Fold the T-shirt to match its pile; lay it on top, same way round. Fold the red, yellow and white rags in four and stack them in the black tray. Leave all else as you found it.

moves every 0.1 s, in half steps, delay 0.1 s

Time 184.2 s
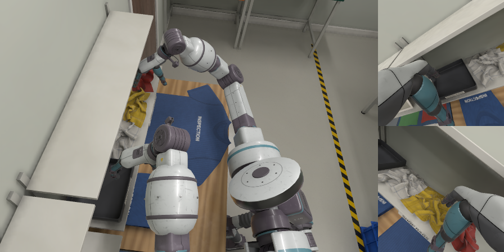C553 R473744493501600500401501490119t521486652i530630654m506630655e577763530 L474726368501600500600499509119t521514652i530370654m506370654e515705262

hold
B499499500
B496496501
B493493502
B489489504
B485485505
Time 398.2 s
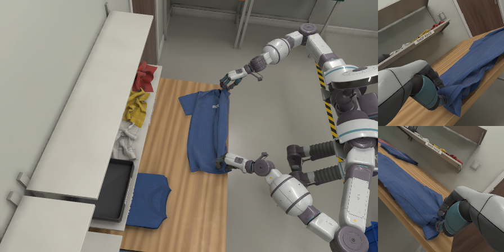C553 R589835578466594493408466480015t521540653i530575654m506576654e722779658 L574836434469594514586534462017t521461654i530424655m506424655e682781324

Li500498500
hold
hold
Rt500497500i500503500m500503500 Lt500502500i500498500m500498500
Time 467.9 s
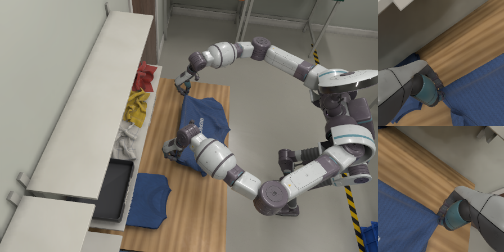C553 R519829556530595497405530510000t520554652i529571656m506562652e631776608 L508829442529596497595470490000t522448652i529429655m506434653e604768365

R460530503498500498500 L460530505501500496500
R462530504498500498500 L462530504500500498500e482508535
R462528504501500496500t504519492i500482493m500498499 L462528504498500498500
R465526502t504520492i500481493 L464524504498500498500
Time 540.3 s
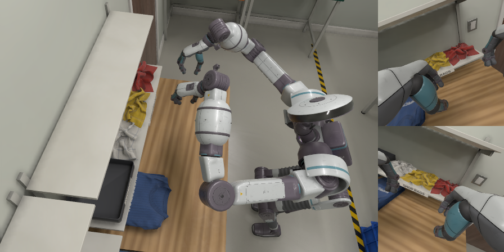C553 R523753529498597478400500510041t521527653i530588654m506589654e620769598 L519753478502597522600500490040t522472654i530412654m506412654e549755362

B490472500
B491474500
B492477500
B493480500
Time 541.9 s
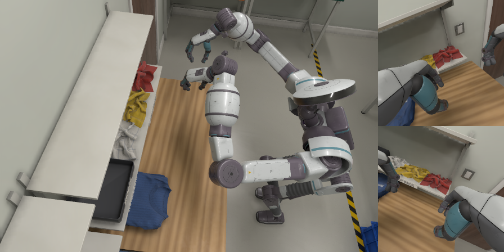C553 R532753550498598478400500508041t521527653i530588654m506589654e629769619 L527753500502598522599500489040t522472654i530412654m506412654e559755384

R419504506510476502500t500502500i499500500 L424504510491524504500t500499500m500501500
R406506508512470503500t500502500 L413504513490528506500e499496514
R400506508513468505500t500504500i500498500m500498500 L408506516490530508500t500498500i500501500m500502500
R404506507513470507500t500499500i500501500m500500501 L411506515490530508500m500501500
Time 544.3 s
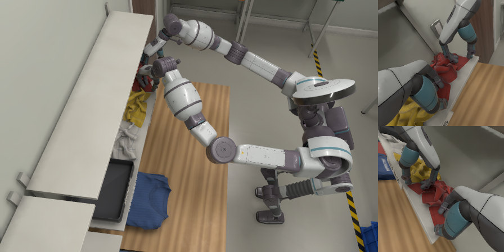C553 R472770551498600499410498456033t522531653i530584654m506584655e592768587 L470770512498600502580503440033t521469653i530415654m506416654e556758411

hold
hold
R500506500 L500506500
R500510500 L500510500
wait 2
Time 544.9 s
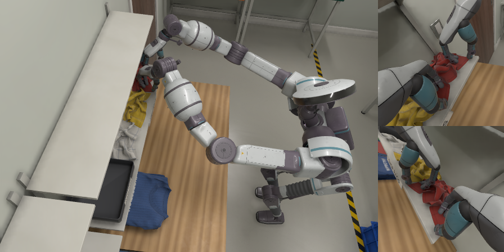C553 R472771551498600499410498456033t522531653i530584654m506584655e592769588 L470771512498600502580503440033t521469653i530415654m506416654e556758411

Lm500500501
hold
L500502500
R500502500 L498504500
R498504500 L498506500
R498504500
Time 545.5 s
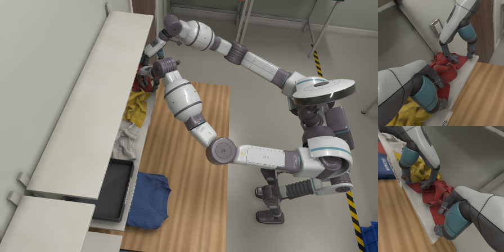C553 R472771551498600499410498456033t522531653i530584654m506584655e592769588 L470771512498600502580503440033t521469653i530415654m506416655e556759411

Lm500499500
Rt500501500
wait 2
R500506500 L500504500m500499500
L500506500
R498508500t500501500
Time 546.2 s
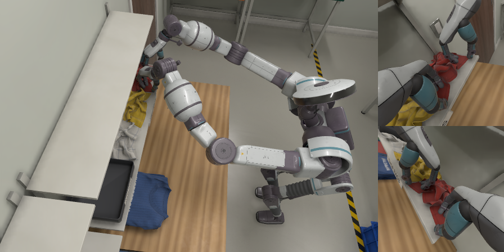C553 R472771551498600499410498456033t521531653i530584654m506584655e592769588 L470771512498600502580503440033t521469653i530415654m506415654e556759411

hold
hold
L498502502t501500500
Rt500501500m500498499 L498496502
Ri500501500m500499499 L500488500
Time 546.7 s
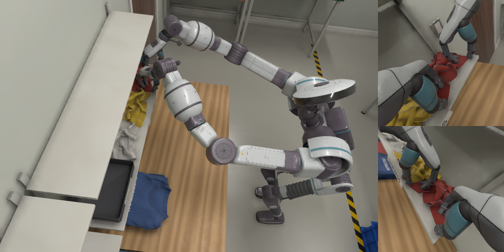C553 R472771551498600499410498456032t521532653i530584654m506584655e592769588 L470771512498600502580503440033t521468653i530415654m506415654e556759411

Rt501506499i500498500m500497499 L502482498m500501500
R498508502500500502500t501513497i500493498m500496499 L505480497
Rt502515497i500491498m500496499 L505482495
Rt502518495i500489497m500494498 L506488493
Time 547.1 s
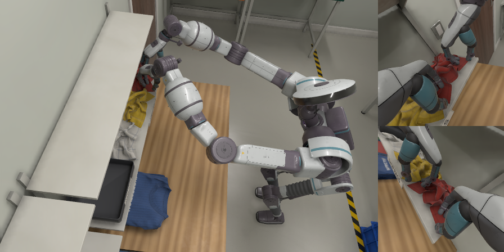C553 R472771551498600499410498456021t522539652i530580653m506580654e592769588 L471767512498600502580503440033t522468653i530415654m506416654e556757411

Rt502516495i500490497m500494498 L508492494
Rt501512496i500492498m500494499 L512496490
Ri500495499m500496499 L517498487
Rt500505499i500495499m500496500 L520502486e500502471
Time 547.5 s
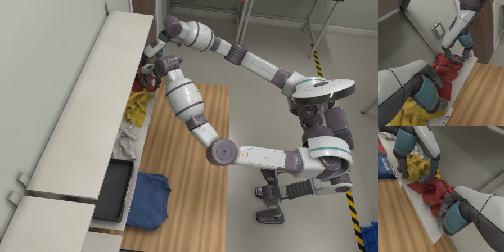C553 R472772551498600499410497456000t524555647i530570651m506573652e593770588 L473766510498600502580503440033t522468653i530415654m506416654e556757409

Rt500505499i500495499m500497500 L518504484
Rt501506499i500493499m500496500 L513506487
Rt501507498i500492498 L510510494
Rt501508498i500491498m500496500 L504516499
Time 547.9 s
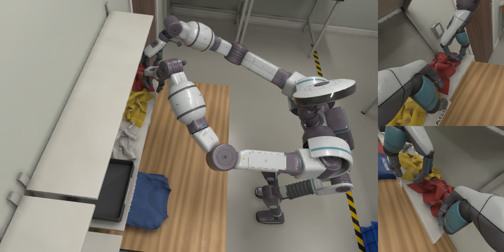C553 R472772551497600499410497456000t523556648i530569652m506569652e593770588 L477767507498600502580503440033t522468653i530415654m506416654e556758402

R500502500t501509497 L500520500
Rt501510497i499490497m500496500 L496516501
Rt501511496i499489496m500496499 L493508505
L487504511
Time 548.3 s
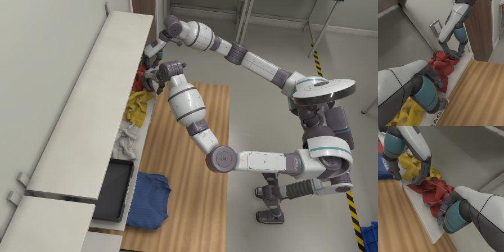C553 R472772551498600499410497456000t523556649i530569653m506566652e593770588 L477770507498600502580503440033t522468653i530415654m506416654e556760402

Rt501512495i500489496m501496498 L482502516
L480500516
L482500515
Ri499489496 L483500511
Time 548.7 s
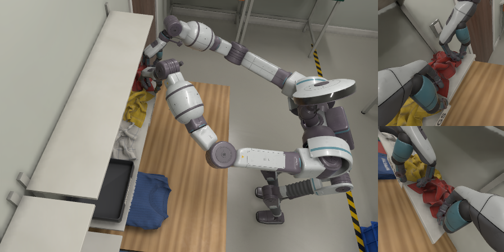C553 R472772551498600499410497456000t523556649i530568653m506566652e593770588 L473770510498600502580502440033t522468653i530415654m506416654e556759408

L486500509
L490502508
L492502506
hold
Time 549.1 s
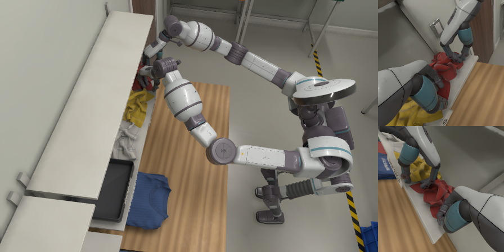C553 R472772551498600499410497456000t523556649i530568653m506566652e593770588 L471770512498600501580502440033t522468653i530415654m506416654e556758411

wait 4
L498502500
hold
hold
hold
L497500503500490500500
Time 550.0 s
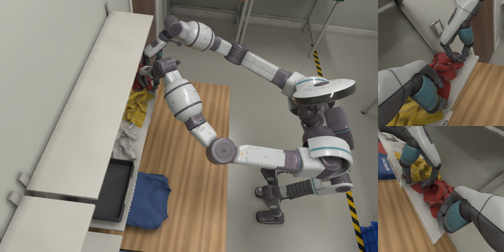C553 R472772551498600499410497456000t523556649i530568653m506566652e593770588 L470770512498600502580503440033t522468653i530415654m506416654e556758411

L496500507500480500500t500496500i500502500m500501500
L498500510500478500500t500499500i500501500
L496502507500480500500t500499500
L497502505500486500500t500495499i500503500m500502500
